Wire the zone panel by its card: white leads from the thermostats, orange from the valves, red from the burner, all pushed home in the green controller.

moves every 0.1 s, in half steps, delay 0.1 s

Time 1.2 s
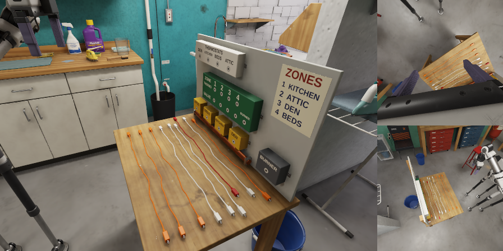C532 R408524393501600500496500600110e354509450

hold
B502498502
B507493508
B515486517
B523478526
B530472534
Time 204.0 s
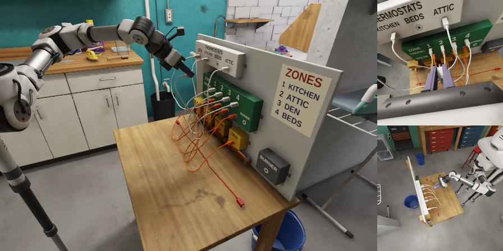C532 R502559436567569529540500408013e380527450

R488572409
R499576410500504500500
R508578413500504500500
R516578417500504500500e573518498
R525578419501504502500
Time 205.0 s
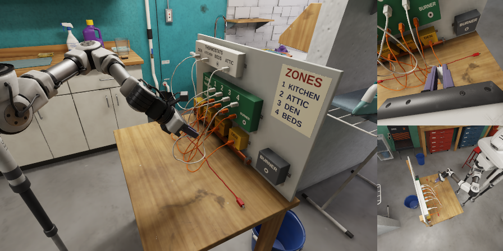C532 R509598392568570524534500406013e417542446

R535586432500504500500e582554466
R535590439500504500500e574556462
R534596447500504500500
R533596458500504500500
R526582477
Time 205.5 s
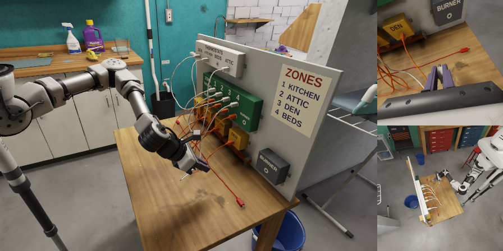C532 R519622376568570522531500405013e436559437

R518564490e518534484
R508550500
R503540501
R500532500
R500522500
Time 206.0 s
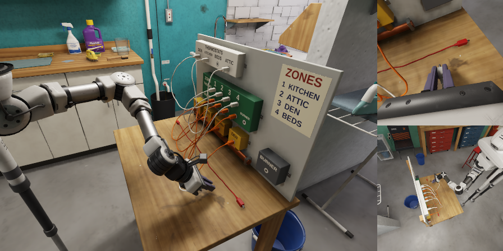C532 R522637374568570521530500405013e438566434

hold
hold
R500500500
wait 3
R500502500500502500510
R500502500500502500509
hold
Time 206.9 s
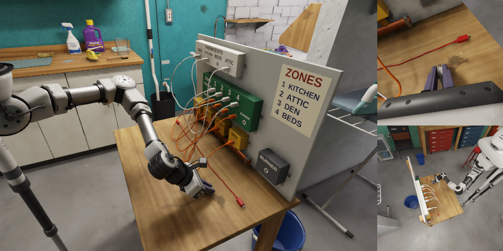C532 R522639374568570521529500404013e438567434

R498500501501500497500
R493496498503500491500
R488494495504500486500
R488498495503500489500
R491504497
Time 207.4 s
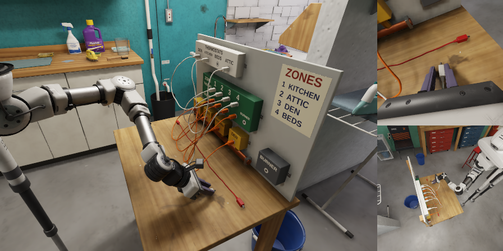C532 R520638373573565522529500404022e437569434

R493506498
R497504499
hold
hold
hold
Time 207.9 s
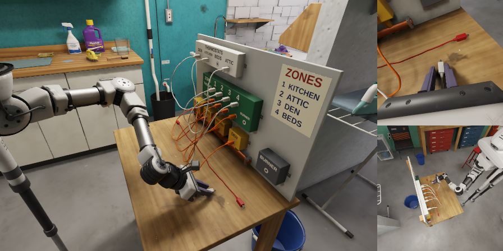C532 R519639373574564522529500404022e437570434

hold
R506502500500510500500
R513506500500518500500
R509506501500514500500
hold
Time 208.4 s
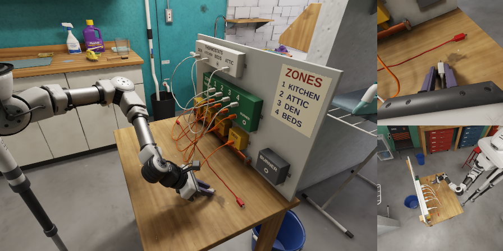C532 R521640373575564517522500402022e435569436

R502504499
hold
R500504500
hold
hold
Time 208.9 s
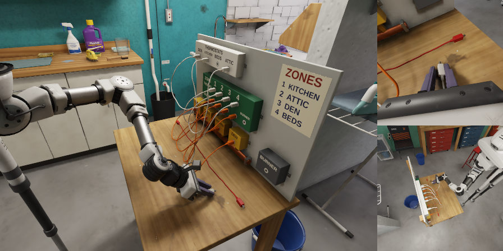C532 R521640373576564516521499402022e435569436

R498504501501500502478
hold
hold
hold
hold
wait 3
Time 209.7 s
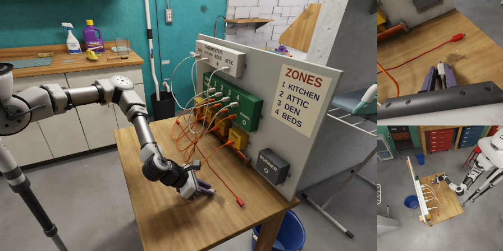C532 R521640373575564515521499402014e435569436

hold
R501504502
R501502502
R498486501e504480501
R498464501
R491430499
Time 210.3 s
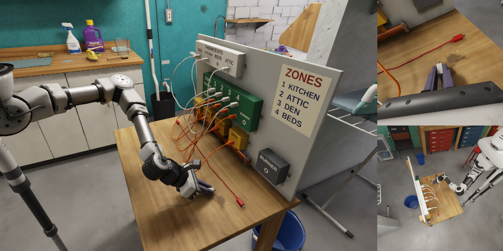C532 R521637373575564516521500402013e435565436

R484404503500496500500
R477398520500494500500e474434523
R474404544500494500500
R475412560500494500500e439428534
R475416569500494500500e431432532
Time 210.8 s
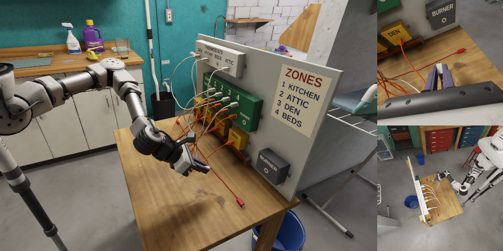C532 R515612381574564519525500403013e426549443

R477420574500494500500e423432528
R476422577500494500500
R474426577500494500500
R477424579500494500500
R477424579500494500500
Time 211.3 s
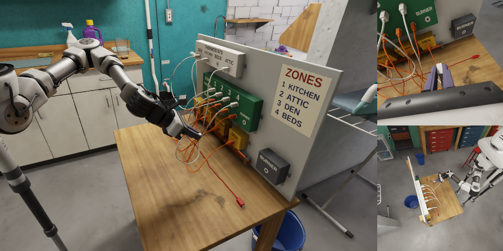C532 R508592400573564523530500405013e404534449

R477424579500494500500e415446502
R477426579500494500500e417468503
R478426578500494500500e423498508
R477426579498494501500
R477424581500494500500
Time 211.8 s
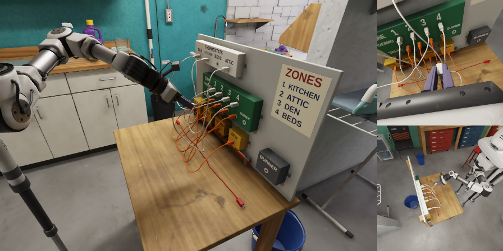C532 R502573421572564526535500406013e383527450

R479424580500494500500
R483426579500494500500e456508499
R492428582500494500500e472520505
R504434585500494500500
R528448581500494500500
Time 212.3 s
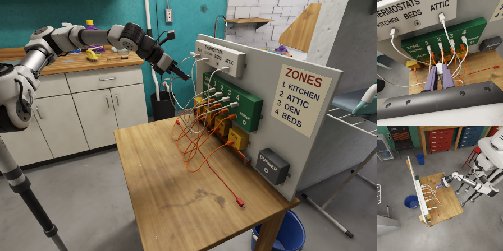C532 R499554442570564530539500408013e373527450

R554466573500494500500
R581486563
R592500553502496499500
R581506537
R558506524
